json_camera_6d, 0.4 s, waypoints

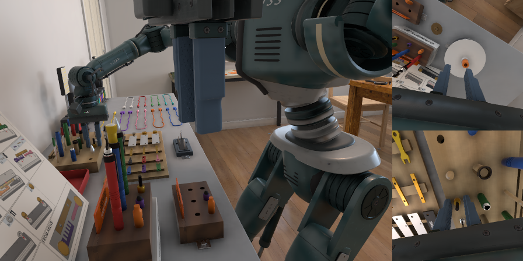R -325 39 932, 6 95 31, -98 12 -18, 23. L 2 -15 253, 3 95 31, 41 27 -87, 27. Base. Camera 354, -5 -95 -30
{"right": {"position": [-0.325, 0.039, 0.932], "rotation": [0.203, 0.293, -0.934, -0.978, 0.116, -0.176], "gripper": 0.023}, "left": {"position": [0.002, -0.015, 0.253], "rotation": [0.912, -0.154, 0.380, 0.409, 0.271, -0.872], "gripper": 0.027}, "base": [0.000, 0.000, 0.000]}

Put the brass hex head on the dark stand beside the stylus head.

{"right": {"position": [-0.325, 0.038, 0.932], "rotation": [0.203, 0.292, -0.935, -0.978, 0.116, -0.176], "gripper": 0.000}, "left": {"position": [0.002, -0.015, 0.253], "rotation": [0.912, -0.154, 0.380, 0.409, 0.271, -0.871], "gripper": 0.027}, "base": [0.000, 0.000, 0.000]}
